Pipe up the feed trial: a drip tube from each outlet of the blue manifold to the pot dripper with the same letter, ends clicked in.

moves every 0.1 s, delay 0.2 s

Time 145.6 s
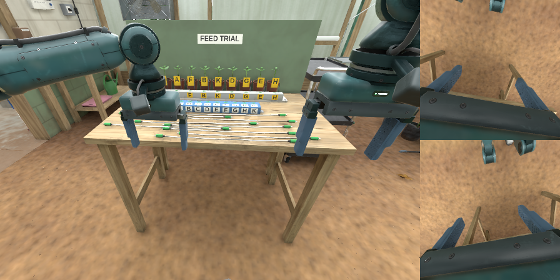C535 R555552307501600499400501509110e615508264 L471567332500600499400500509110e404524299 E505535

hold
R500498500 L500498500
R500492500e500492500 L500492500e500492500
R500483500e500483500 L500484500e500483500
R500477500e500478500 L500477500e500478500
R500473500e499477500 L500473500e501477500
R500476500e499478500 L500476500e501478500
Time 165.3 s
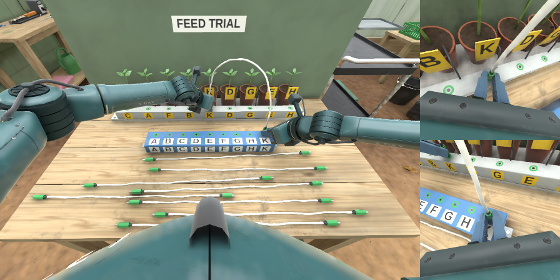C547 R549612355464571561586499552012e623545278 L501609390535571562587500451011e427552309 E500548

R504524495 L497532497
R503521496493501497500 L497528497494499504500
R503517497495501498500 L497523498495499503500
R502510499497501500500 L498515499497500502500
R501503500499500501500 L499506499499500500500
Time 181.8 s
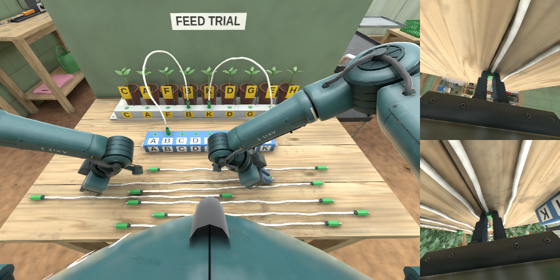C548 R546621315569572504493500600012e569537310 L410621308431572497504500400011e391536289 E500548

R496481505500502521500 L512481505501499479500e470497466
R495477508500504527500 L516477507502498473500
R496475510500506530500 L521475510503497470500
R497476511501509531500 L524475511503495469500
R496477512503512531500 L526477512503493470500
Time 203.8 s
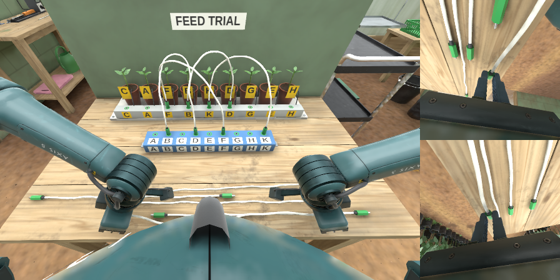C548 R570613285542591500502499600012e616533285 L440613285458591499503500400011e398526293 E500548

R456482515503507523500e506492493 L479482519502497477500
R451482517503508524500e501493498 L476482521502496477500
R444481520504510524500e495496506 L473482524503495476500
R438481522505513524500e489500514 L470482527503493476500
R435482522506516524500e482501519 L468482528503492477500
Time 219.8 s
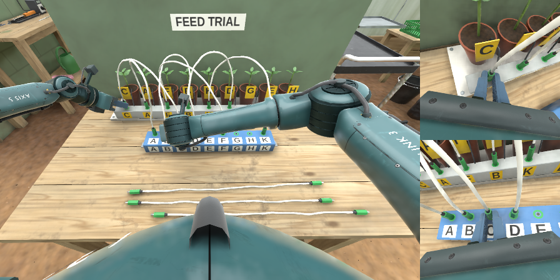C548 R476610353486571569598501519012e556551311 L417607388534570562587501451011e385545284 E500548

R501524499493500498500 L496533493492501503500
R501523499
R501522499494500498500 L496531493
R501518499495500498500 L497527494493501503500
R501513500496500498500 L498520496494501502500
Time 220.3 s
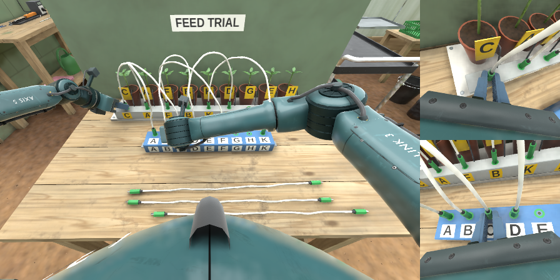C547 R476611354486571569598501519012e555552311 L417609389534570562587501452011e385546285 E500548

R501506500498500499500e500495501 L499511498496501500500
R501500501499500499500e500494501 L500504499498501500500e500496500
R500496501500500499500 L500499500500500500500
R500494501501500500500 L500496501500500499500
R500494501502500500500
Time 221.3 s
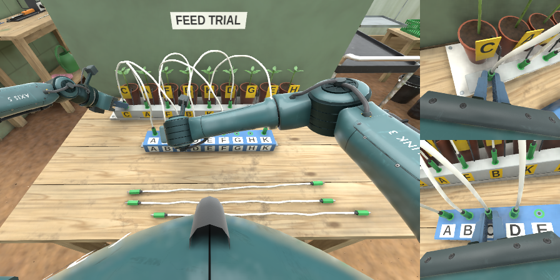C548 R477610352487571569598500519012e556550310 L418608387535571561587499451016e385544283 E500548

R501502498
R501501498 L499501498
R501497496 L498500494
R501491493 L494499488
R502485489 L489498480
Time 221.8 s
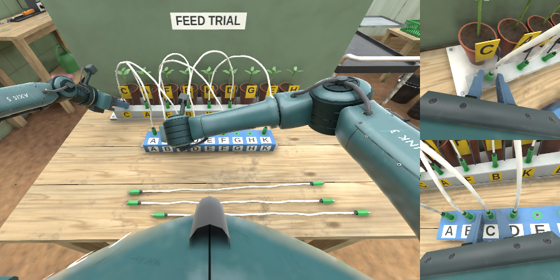C548 R477608352487570570598500519026e557549310 L417607387535570562587500451025e384544282 E500548

R503479486 L485496471
R503473484499499499500 L483493461499501501500
R503472481497498497500 L486489455498501502500
R504475479496496494500 L493484451497502504500
R508481478494493491500e505478500 L502481450496504507500e490494475
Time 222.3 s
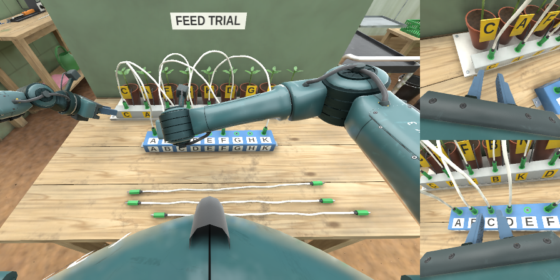C548 R479596344487571569598498520026e560542310 L410604369534571561587501450025e374540266 E500548

R514487477491490489500 L511480452493506510500e490490468
R523494478488489486500 L518484456491508513500
R535500479487487484500 L521490461490509516500
R545506481486485482500 L522497465488510519500
R555510483485484481500 L522502468486512521500
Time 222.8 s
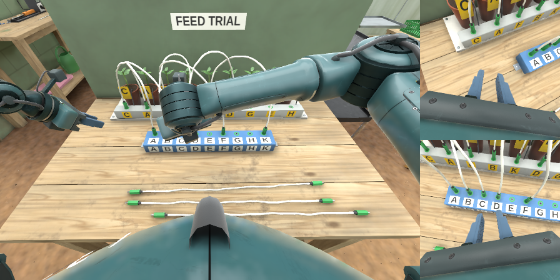C548 R489590332493584553590482540026e567533310 L416595345525584548579511440025e369536252 E500548

R562512484484484480500 L522506471485513522500
R564513484484484480500 L522507472486512523500
R564513485484484480500 L521508472486512523500
R563514485484484480500 L520510472486512522500e525481541
R562515486484484480500e527497487 L520512473486512521500
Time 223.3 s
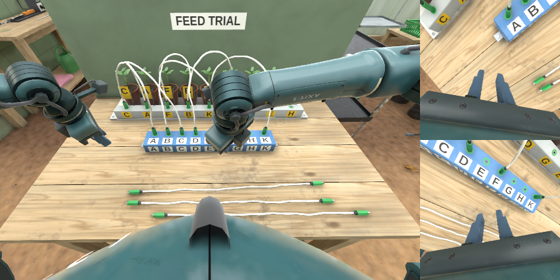C548 R521596323514595528563470571026e588531304 L427597329494597522556521420025e375529267 E500548

R561516487484484479500e521498489 L519513474486511521500
R559518487484484480500e518501490 L518516475486511520500
R557519487485484480500 L518519476487511520500
R555519488485484480500 L518520477487511520500
R554519489485485481500 L517519478487511519500
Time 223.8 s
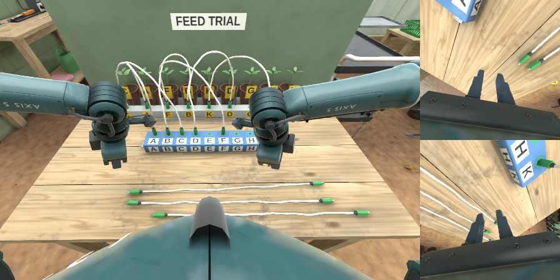C548 R554605316544589509528477593026e600531298 L437605314459591502529516406025e395523290 E500548

R550518490486486482500 L516517480488510518500
R543515491488488485500 L514515483490508515500
R533511494491490488500 L511512487493506512500
R522507496494493492500 L507508491495505508500
R513504498497496495500 L504504494497503504500
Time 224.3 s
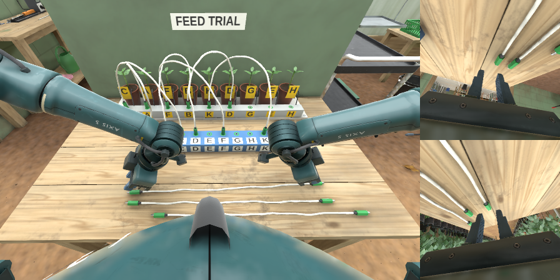C548 R579614311567574503499497600026e605534295 L445614305433574495510503401025e419531305 E500548

L502502498
hold
R500500500 L500500500500500500500
hold
R500502500 L500502500
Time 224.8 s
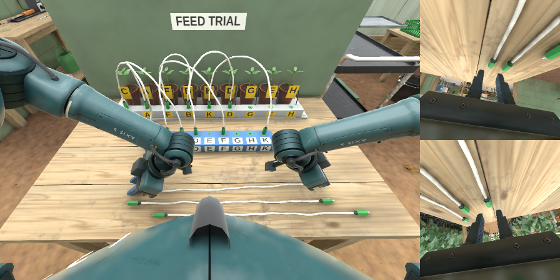C548 R582615310571571503496500600026e605535294 L446615303430571495507500400025e423532307 E500548

R500505500500499500500 L500505501500501500500
R500509501 L499509500
R500513501500499500500 L499513500500501500500
R500514500 L499514500500501500500
R500511500 L499511500
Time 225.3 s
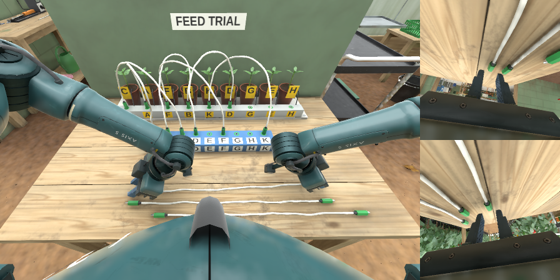C548 R583618310571571504494500600026e605537295 L446619303429571496506500400025e424535307 E500548

R500507500500500500475 L500507500500500500475
hold
hold
hold
hold
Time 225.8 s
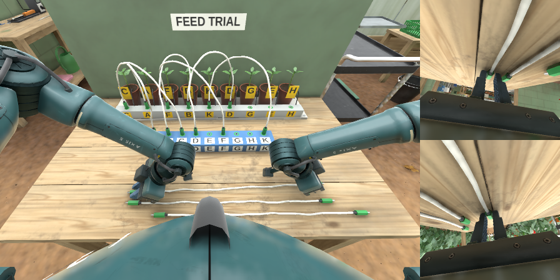C548 R582622310571571504494500600012e604539296 L446622303429570496505500400012e425537308 E500548

hold
R499499501499500502500 L500500501500500498500
R499496501499500505500 L502496502501500494500
R498490503500500511500e516488486 L505490504501500489500
R497484507500500517500e527482476 L510484506501499483500
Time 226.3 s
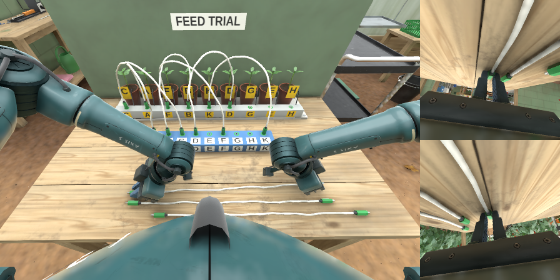C548 R582621310568573504494500600012e605538295 L446621303432573496505500400011e423536307 E500548

R497480511499501523500e534483466 L515479510502498477500
R498476516499502529500 L520476515503497472500
R499475521500503532500 L524475518504495469500
R500475523500504532500 L529475519504492468500
R499476522501506531500 L533476519506489469500
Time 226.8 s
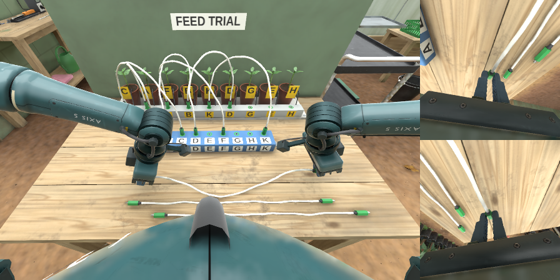C548 R581610317529596501498499600012e623531276 L455610310471596498511501401011e403528297 E500548

R498477520502507530500 L535477516507486470500
R498478517502509529500 L538478513508484472500e485503487
R497478515503510527500 L541479512509481474500e492503493
R495478517504512524500 L545481513511478477500e500502501
R492477521505513522500 L548484514511476481500
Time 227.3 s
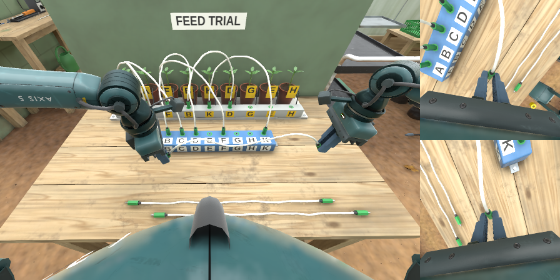C548 R580597328474597505513499599012e631534260 L475597318523597512539502408011e392529289 E500548

R488477526505514519500 L551487517511474484500
R486477530505516516500 L554490520512472486500
R483477533505516514500 L555493521512470489500
R482477535506516513500e496495510 L555493522511470490500
R482481538506515512500e493492516 L549495523510472491500
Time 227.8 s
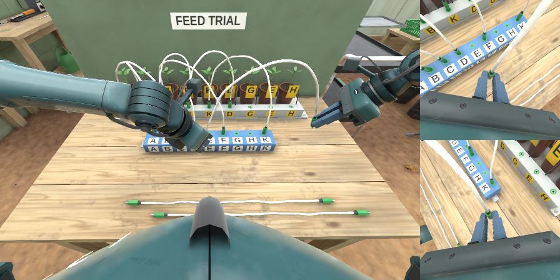C548 R573584342448582525540498591012e631535260 L503591328533582547579503439011e411532302 E500548

R481487542504513509500e489494524 L538499523508475494500
R478494546503511506500e484497532 L526504523506479496500
R475503549502508504500e478497538 L515509524504485498500
R474511548501506502500 L507513523502490499500
R474519543501504500500 L503514521500493500500
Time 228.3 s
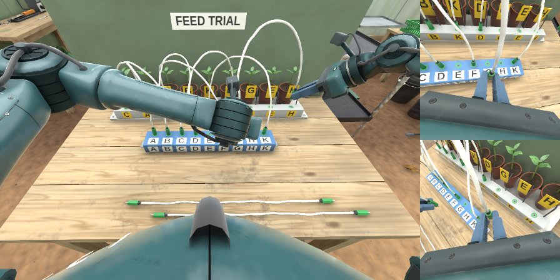C548 R562579366443571542560500580012e623532274 L522591340517571568597500476011e439538310 E500548

R474525536 L502515519500496500500
R475530529500501499500 L502516517500498500500
R476531523 L502516515
R478529518 L502514513
R483524513 L502511510
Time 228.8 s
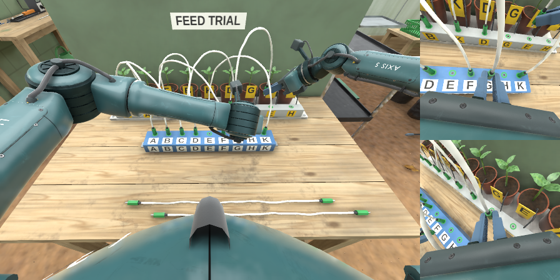C548 R548592384445571544563500577012e608538292 L524600350512571570599500484011e443544310 E500548

R488517509 L501507507
R493509505 L501504504e502499500
R498504502 L500502501
hold
hold
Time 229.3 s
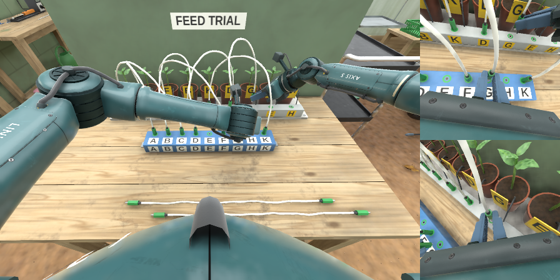C548 R542600389445571545563500577012e601543297 L524603354512571570599500484011e445545310 E500548

hold
hold
hold
R499502500 L500502501
R499505500 L501505501
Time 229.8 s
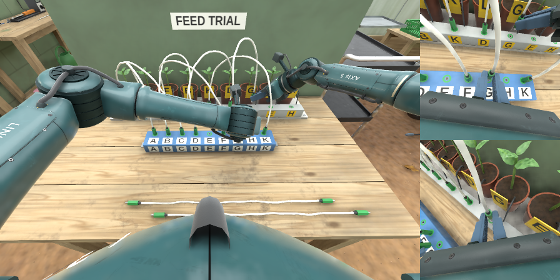C548 R542600389445571545563500578012e601543297 L524603353512571570599500484011e445545310 E500548

R499508499 L501508500
R499509499 L501509500
R499509500 L501509500
R500509500 L500509500
R501510500 L500511500499500500500
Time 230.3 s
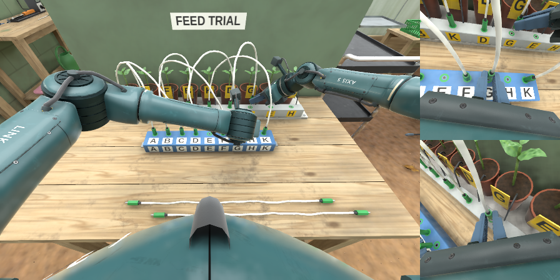C548 R542604389445571545563500578012e601545298 L525607354512571570599500484011e445547310 E500548

R501512499499501499500 L500514499497500500500
R502514499498500498500 L499518500496500501500
R503519498497500497500 L499523499495500501500
R504525497496500496500 L499525499494500502500
R505530496495500495500 L499524499494500502500
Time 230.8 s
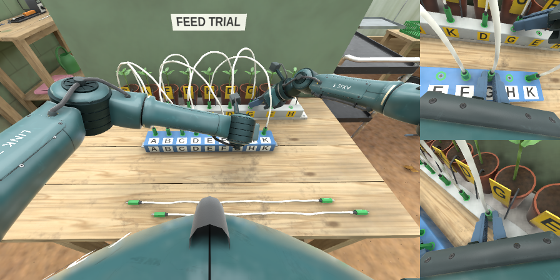C548 R542608390446571545564499577012e600547299 L525611355512571569599499484011e446550310 E500548

R506533496494499495500 L499525499
R506532495494499495500
hold
L499524499
R505528496 L499521499
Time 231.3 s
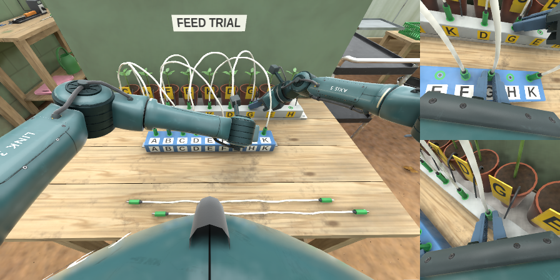C547 R542609390447571546564498577012e600549300 L525611355512571570599499484011e447551311 E500548

R504523497495499497500 L499517500495500501500
R503514498497499499500 L499510500497500501500
R501506499498500500500 L499503500499500501500
R500500500499500500500 L499499501500500500500e500493501
R499496501500500501500 L499496501501500500500e501492501
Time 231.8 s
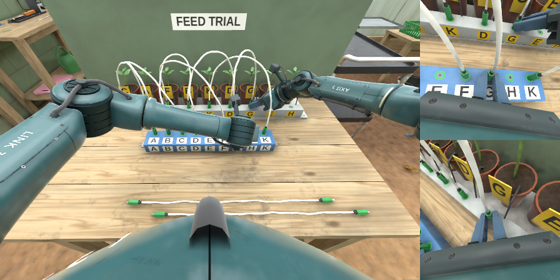C548 R542609389446571546564499577012e600548299 L525611354512571570599500484011e446550310 E500548

L500495501e499497500
R499495501 Le501498500
hold
hold
R499495501501500501514 L499495501502500500514
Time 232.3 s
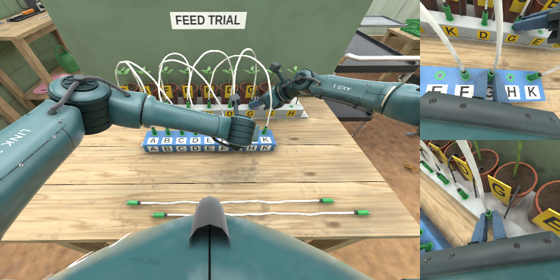C548 R542608388446571545564500577012e600547298 L525611353512571569599500484011e446549309 E500548

hold
hold
L500502498500500500500
hold
hold
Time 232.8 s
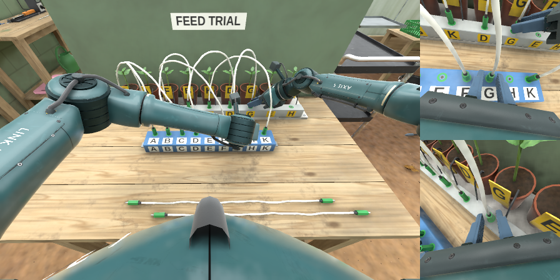C548 R542607389445570545564500577026e600547298 L525609354512570571599500484025e446548310 E500548

R502501498 L500499498
R505501496 L500496496
R511500491 L499490493
R518498485 L498484489
R526495477 L498477486
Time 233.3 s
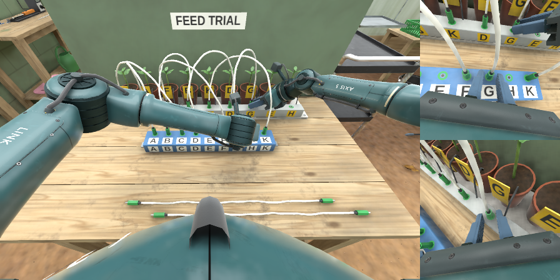C548 R544607387445570545564500577026e603547296 L524607352512570570599500484025e445547310 E500548

R532492470500499499500e533487471 L497473484499501501500
R534488463499498497500e534482467 L497473481497503503500
R532483458498498495500 L497475479495504506500
R528480454497497492500 L493481477493507509500
R522481452495495488500 L488488475490510512500
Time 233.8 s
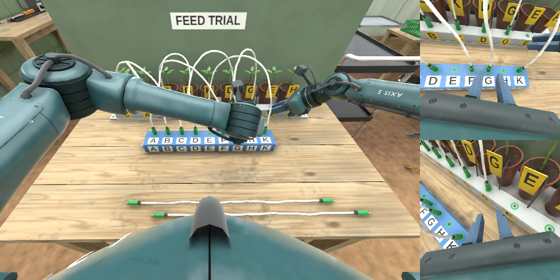C548 R560602370447573544562498578026e620539280 L523594343511573567598504480025e442538310 E500548

R517485452494494484500 L480495474488512515500
R514491454493493480500 L471501472486514517500
R513498455491492477500 L462506471484515519500
R512504457490491474500e499486498 L455511471482516521500
R512507458489490473500e496485504 L450514471481517522500
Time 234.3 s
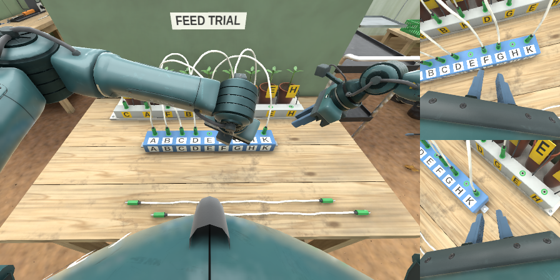C548 R570595344469590530551489585026e628531266 L510591328502589546586522454025e434531309 E500548

R512508459489490472500e493486509 L447515471481518522500
R512510460490490472500 L447516472481518522500
R512513461490490472500 L448517473481518522500
R512516462490491472500e488500521 L449519474481518523500
R511519463490491472500 L450522474481518523500
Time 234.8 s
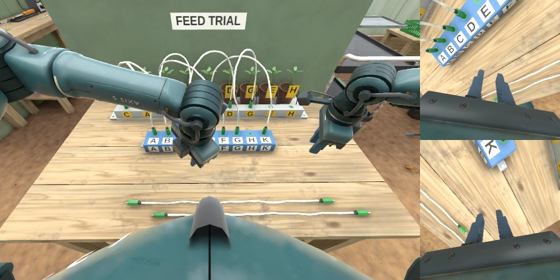C548 R576600322513598511528486595026e625525270 L482599313475595517554529421025e422530306 E500548

R511521464490491473500e481507530 L452523475481518522500
R511521465490491475500e481513529 L453523476481518522500e503502501
R509520469491492477500 L457520479483516520500e509497502
R507517474493493480500 L464516483486513517500e508503502
R505512480495495485500 L472513487489510513500e505508502
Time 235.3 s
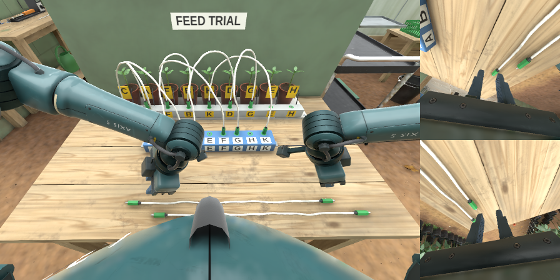C548 R582610303557582501506495600026e615530285 L457611299441581501514511402025e421532306 E500548

R504508486496497490500 L481509491492507509500
R502505492498498494500 L490505495496504505500
L496502498499502502500
hold
L501500500500500500500
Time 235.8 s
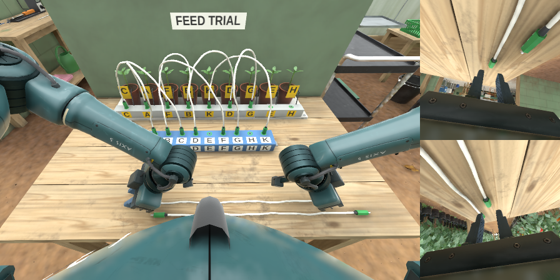C548 R584614297571571501499499600026e608534293 L447615295429571499502500400025e423535307 E500548

hold
R500502500 L500502500
R500505500 L500506500500501500500
R500510500 L500510500500502500500
R500514501500499500500 L500514500
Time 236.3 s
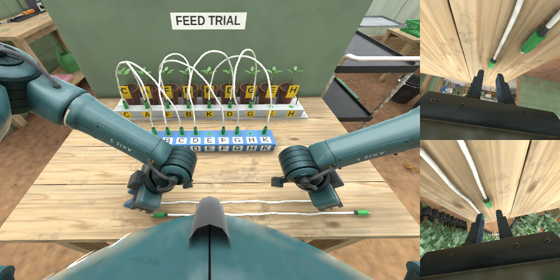C548 R584615297571571501499500600026e608535293 L447616295429571499501500400025e423536307 E500548

R500513501 L499514500500501500500
R500510500 L499510500
R500506500500500500475 L500505500500500500475
hold
L500501501
